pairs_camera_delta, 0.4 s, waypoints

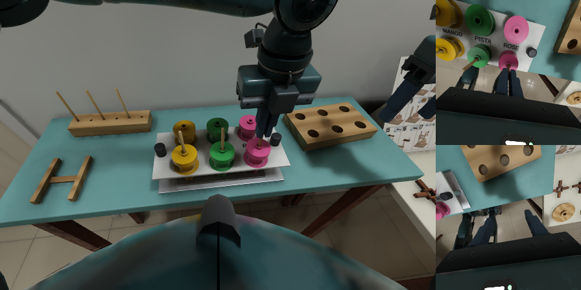R 334 -57 337, 0 65 76, 99 -9 8, 68. L 87 -29 365, -1 64 77, 99 -8 8, 4. Base. Head 0 50. Camera 418, 0 -64 -77

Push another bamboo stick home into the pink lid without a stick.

R: position x=+0 y=+0 z=+0 | L: position x=+0 y=+1 z=+1 rotation rx=-0.1 ry=+0.0 rz=+0.0 grip=+22 | base forward=+0 left=+0 turn_left=+0.0
